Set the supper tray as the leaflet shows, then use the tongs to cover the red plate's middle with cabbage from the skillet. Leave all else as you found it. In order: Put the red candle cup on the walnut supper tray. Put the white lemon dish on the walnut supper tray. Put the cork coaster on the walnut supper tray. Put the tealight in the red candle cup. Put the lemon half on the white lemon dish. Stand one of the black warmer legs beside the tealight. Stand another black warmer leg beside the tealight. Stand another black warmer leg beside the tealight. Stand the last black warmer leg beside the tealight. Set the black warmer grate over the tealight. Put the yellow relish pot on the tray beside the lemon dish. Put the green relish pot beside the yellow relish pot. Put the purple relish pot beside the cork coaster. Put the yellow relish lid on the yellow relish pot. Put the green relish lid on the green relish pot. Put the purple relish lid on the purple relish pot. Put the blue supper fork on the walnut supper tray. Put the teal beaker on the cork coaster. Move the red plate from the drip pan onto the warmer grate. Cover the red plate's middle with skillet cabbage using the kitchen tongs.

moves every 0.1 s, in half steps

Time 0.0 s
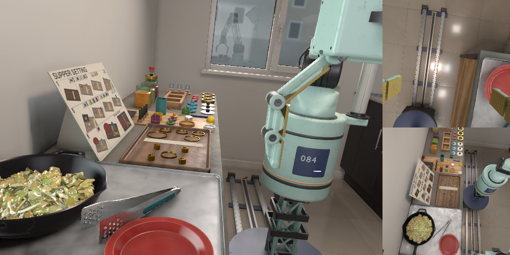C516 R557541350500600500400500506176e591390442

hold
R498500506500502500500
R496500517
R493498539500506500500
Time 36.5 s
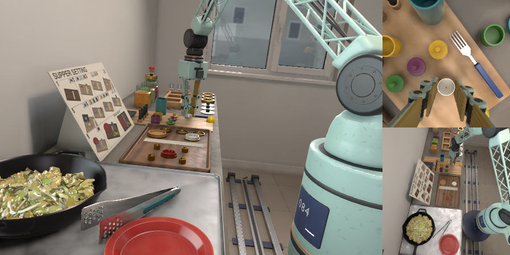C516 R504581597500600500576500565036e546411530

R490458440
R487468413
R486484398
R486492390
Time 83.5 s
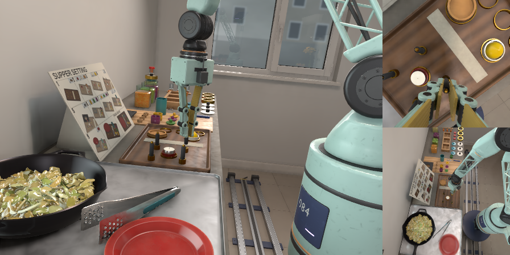C516 R502573492500600500576500565012e537378469

R499504502
hold
hold
R499506497
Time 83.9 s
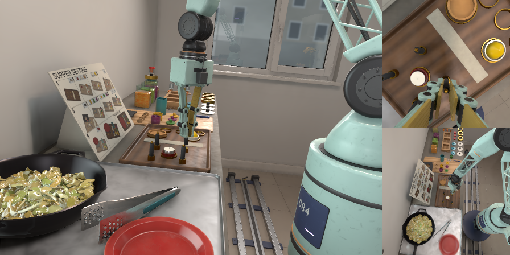C516 R502573492500600499576500565012e537378470

R499514497
R498524499
R498528499
R498526499
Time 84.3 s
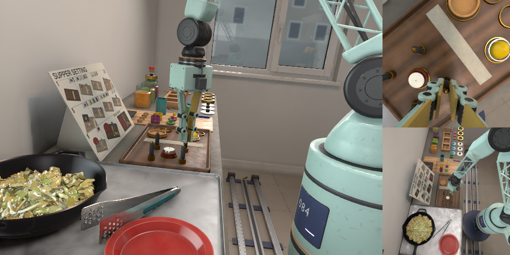C516 R502579491500600499576500565012e533381472

R500518500
hold
hold
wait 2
R500500500500500500510
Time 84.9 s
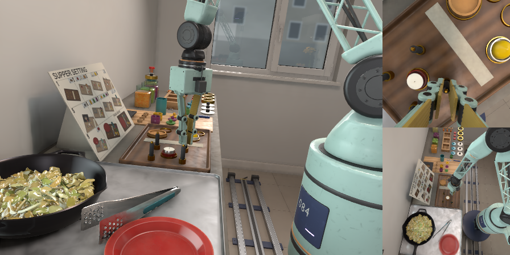C516 R502580491500600500576500565012e531383473

hold
hold
hold
hold
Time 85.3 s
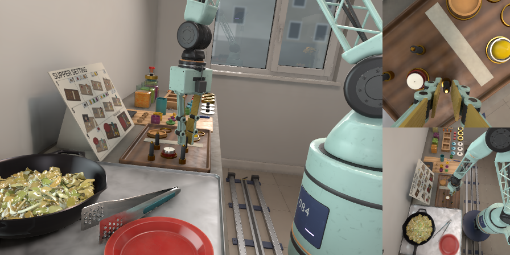C516 R502580491500600500576500565022e531383473

hold
R500494500
R500484500
R500468500
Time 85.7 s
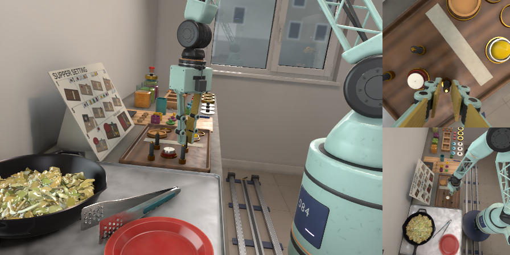C516 R502579491500600500576500565022e532382473

R500450500
R498442513500502500500
R495450538500506500500
R491468569500510500540
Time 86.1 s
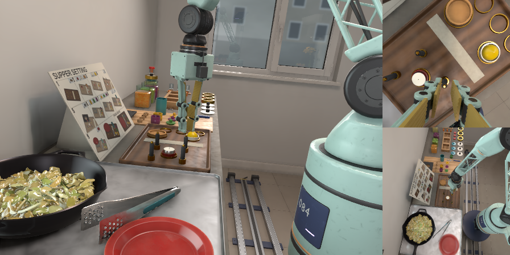C516 R501568495500600500577500563022e541375469

R490482592498516499540
R489490607498518499540
R488498613501518498540
R488502613503516499540
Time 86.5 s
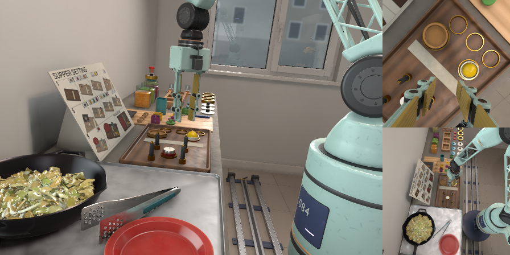C516 R499565516500600498584501554054e544378480

R485502613504514501540
R482502614504514501540
R474502611506516499540
R465502607506516499540
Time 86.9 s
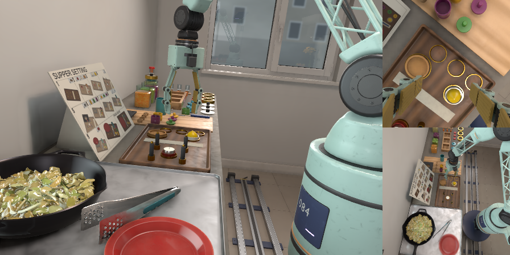C516 R495565540500600498590501544111e543385493

R456502603504516501535
R443502599504518501500
R432504592504518501500
R420504581504516501500
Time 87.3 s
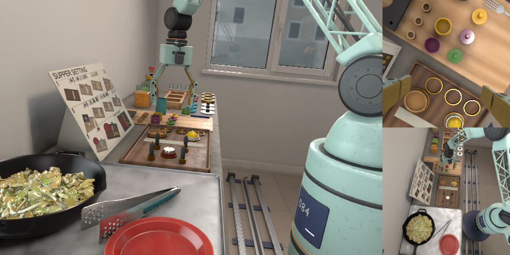C516 R483565561501600497595500532146e537394504

R411502572506516502500
R404504562506516502500
R399502552505516503500
R394504544505516503500
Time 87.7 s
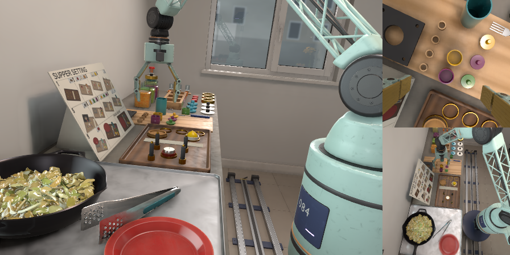C516 R464565574502600498598499521146e527407510

R389502538505514503500
R387504534503514502500
R388508535502516504500
R391520534504516505500
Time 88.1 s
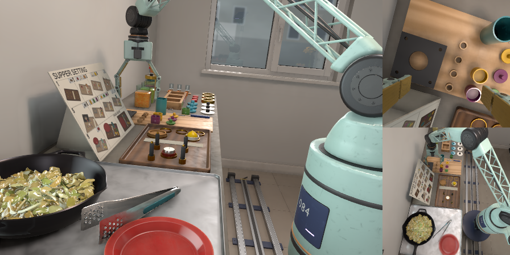C516 R441565582502600498600498509146e514422514

R398536532504518505500
R415554524504518505500
R441570515504514505500
R468564507504510505500
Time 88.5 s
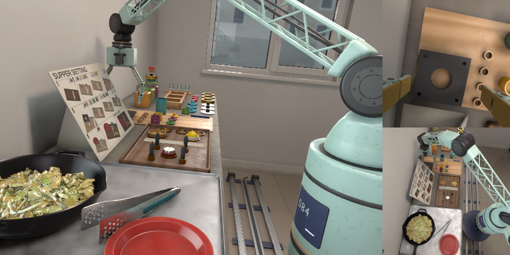C516 R424575588502600499600498497146e503441518

R486546503502506504500
R496526499502504504500
hold
hold
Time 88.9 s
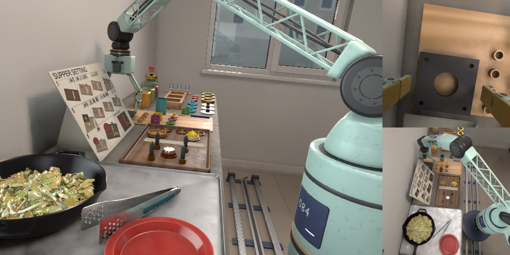C516 R422582588501600499600499493146e501444519

hold
hold
R499512502
R498524503
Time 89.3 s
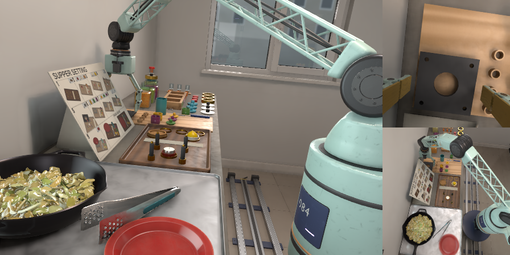C516 R422582588500600500600500494146e501444519

R498532503
R500526500
R500514500
hold
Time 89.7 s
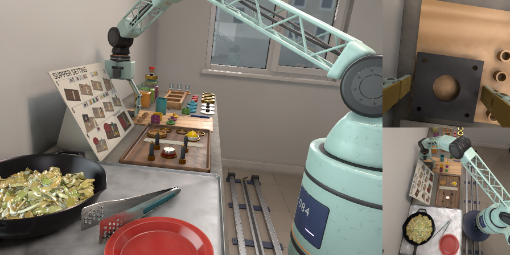C516 R422588588500600499600500494146e500447520

R500500500
R500498500500500500477
R500500500
hold
